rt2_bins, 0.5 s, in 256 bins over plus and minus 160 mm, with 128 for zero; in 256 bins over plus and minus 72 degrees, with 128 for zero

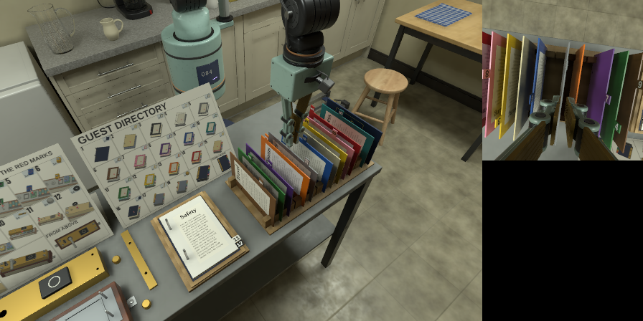R 891 -143 1052, 0 -2 -100, 0 -100 2, 10. Base. Camera 1310 -580 1618, -56 36 -74, 57 82 -4

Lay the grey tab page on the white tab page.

0 128 129 96 128 128 128 241 128 128 128
